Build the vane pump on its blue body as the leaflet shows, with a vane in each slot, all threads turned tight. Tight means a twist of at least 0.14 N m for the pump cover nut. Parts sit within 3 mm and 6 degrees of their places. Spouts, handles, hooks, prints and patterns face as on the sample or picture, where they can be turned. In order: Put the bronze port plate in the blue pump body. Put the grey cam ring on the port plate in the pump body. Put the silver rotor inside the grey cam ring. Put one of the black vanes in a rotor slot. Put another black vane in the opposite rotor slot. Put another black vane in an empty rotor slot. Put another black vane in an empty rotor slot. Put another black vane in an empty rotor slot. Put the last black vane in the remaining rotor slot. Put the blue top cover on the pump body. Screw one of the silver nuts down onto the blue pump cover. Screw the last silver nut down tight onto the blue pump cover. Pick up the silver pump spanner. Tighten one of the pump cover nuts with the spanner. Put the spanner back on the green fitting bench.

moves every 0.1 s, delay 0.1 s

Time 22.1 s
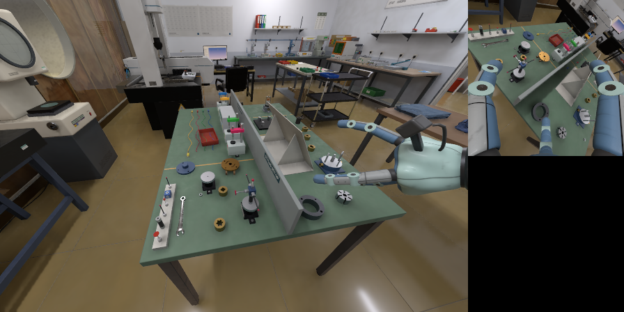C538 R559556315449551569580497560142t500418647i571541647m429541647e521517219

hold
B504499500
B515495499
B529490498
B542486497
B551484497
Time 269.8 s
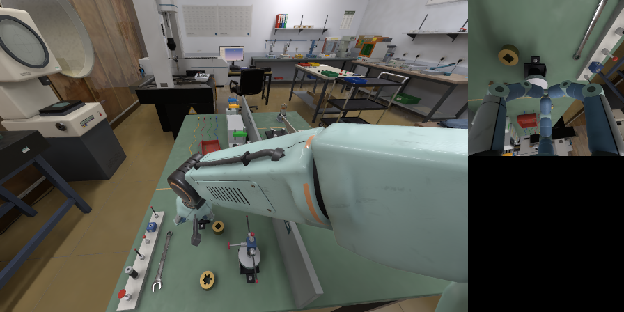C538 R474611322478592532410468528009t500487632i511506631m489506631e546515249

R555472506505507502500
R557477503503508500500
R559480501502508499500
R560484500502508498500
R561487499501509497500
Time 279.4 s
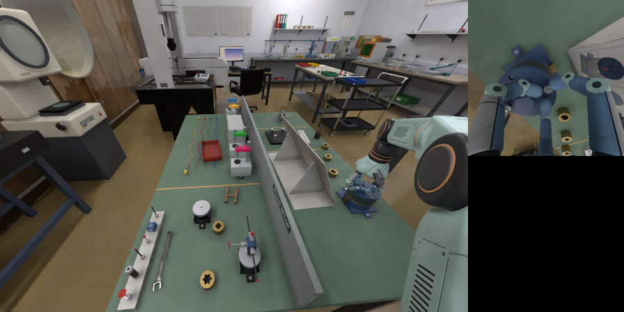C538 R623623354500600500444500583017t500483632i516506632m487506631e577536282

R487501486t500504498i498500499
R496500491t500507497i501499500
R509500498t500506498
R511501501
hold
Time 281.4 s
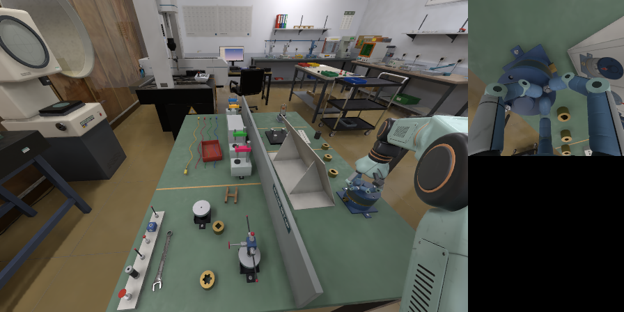C538 R623623354500600500444500583015t500482632i517505632m489504630e577536283

R483502483i497502499
R487502476t500505498i500501500
R504500483t500506498
R519501491t500501500m499499500
R522502501m498497500
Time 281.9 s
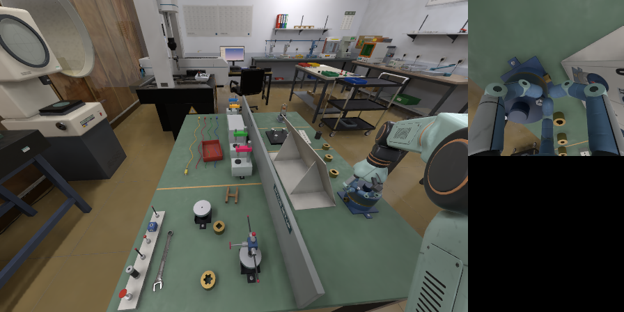C538 R621623347500600500444500583014t500486631i512507631m492515630e576531278

R520502509
R513501517m488490505
R504501519m486487505
R491502514i493497497m495494501
R483501505i492497497m499499500
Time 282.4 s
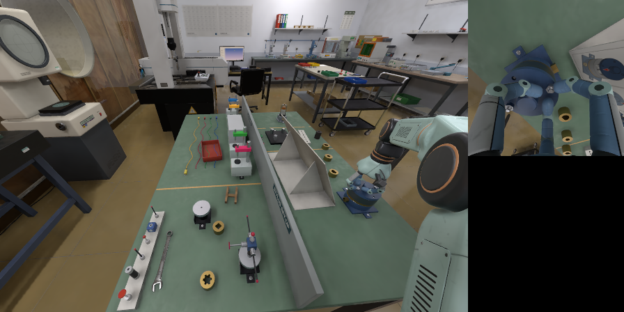C538 R625624353500600499444500583018t500484632i517509633m486508632e578536283

R483500494i497498498m501501499
R484501484i499500500
R493501482t500507497
R507500484t500505497i501500500
R518501491t500501499i501500500
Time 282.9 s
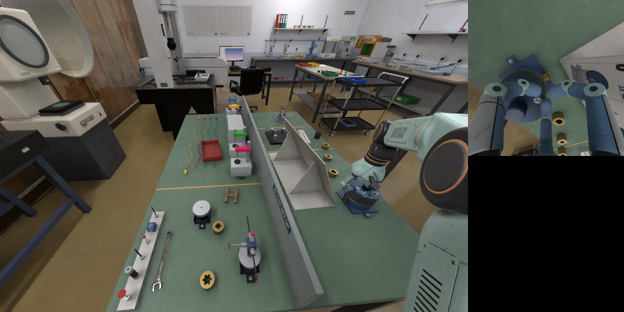C538 R620623348500600500444500583014t500485631i512507631m487511631e575531278

R522501500t500499500
R520502510m494490503
R514501518t500499501m488487505
R503501517m486485504
R491502515i492499498m496497501
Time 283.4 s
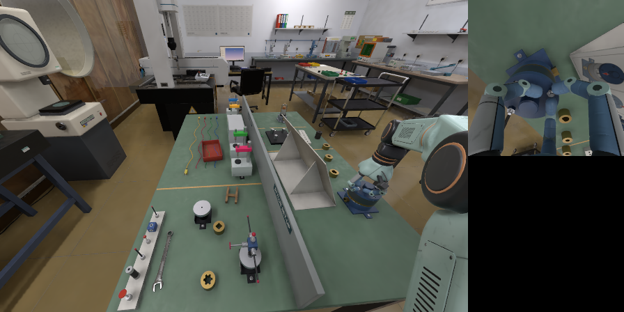C538 R626623352500600500444500583019t500485631i521509634m487507632e579536283

R484501505i491498497m500501499
R482500494m502502499
R485501483i499500499
R492501481t500507497i501500500
R507500485
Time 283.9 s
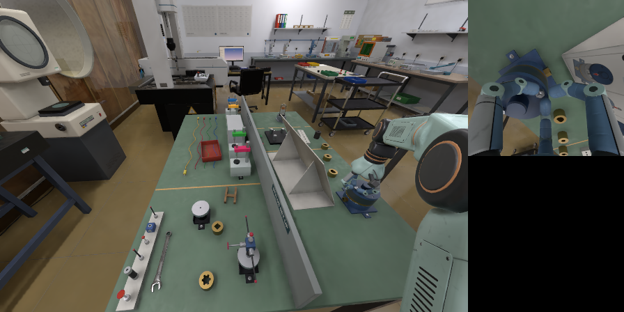C538 R619624350500600500444500583015t500483632i512507631m486508632e575532279

R519500490t500501500
R522501500
R520502509m494489502
R513501517t500499500m488486503
R504501518m487484503
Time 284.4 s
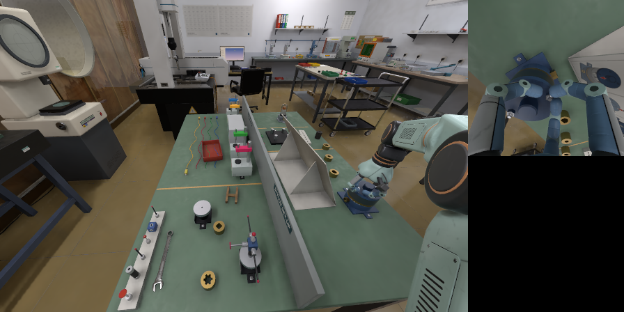C538 R626623350500600500444500583017t500485631i518509633m492513631e579535281

R491502514i492499498m497498501
R483502505i491498497m501502500
R484500494i496499499
R488501486t500504499i499500500
R498501490t500507497i501500500
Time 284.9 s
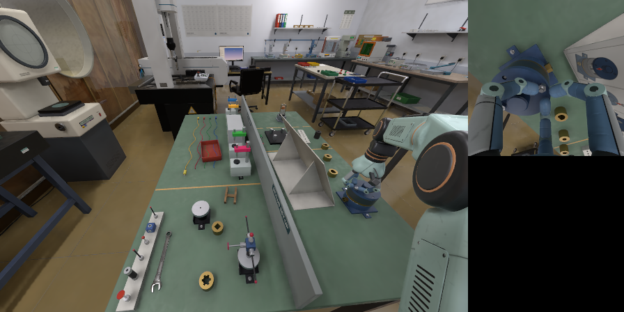C538 R620623352500600500444500583017t500480633i512507631m487507632e575533280

R510500498t500506497
R511500501t500502499i501500500
hold
Rt500499501
hold
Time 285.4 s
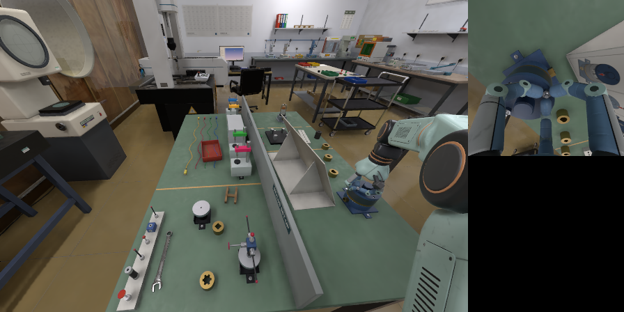C538 R623623350500600500444500583014t500486631i513507631m487508632e577534281

R499500500
R495500499t500499500
R491500498
R495500492t500499500m500501500
R502501486i501501501
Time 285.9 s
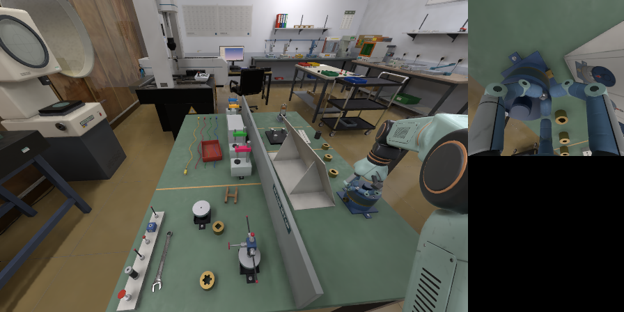C538 R621623349500600500444500583016t500485631i513507631m485509633e575532279

R512500490m502498499
R519501498m504494498
R517502508m505491497
R507501518m503493498
R496500520
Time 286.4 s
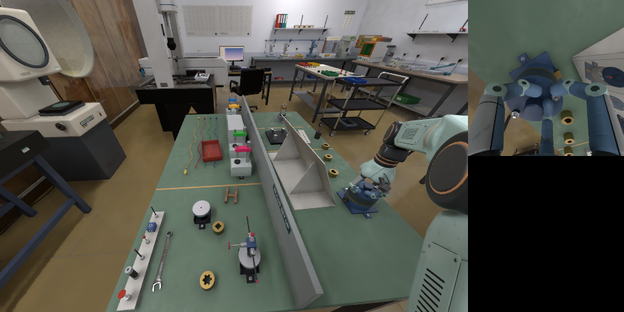C538 R626623349499600499444500583017t500484631i519505633m488510632e579535282

R487500517i494504499m499497500
R483501508i490505498m499501500
R482501494i494503498m499502501
R483502482i498501500
R487501477t500506498
